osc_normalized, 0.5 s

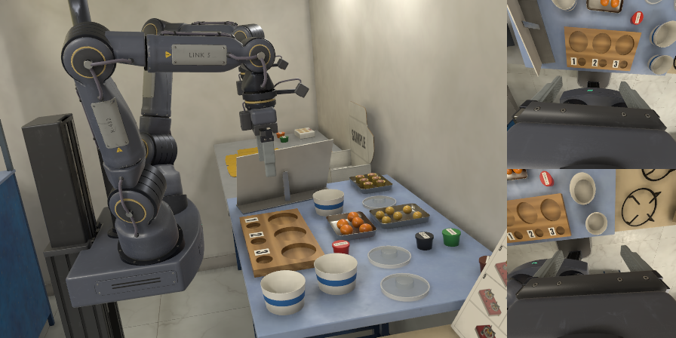R 353 -274 1180, 0 0 -100, 0 -100 0, 110. L 374 71 1202, 0 0 -100, 0 -100 0, 110. Base. Camera 254 -1268 1472, 7 95 -29, 99 -10 -11

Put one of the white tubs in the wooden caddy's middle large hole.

[-0.008, -0.002, 0.002, 0.000, 0.000, 0.000, -1.00, -0.008, -0.002, 0.003, 0.000, 0.000, 0.000, -1.00, 0.347, 0.188, -0.163]
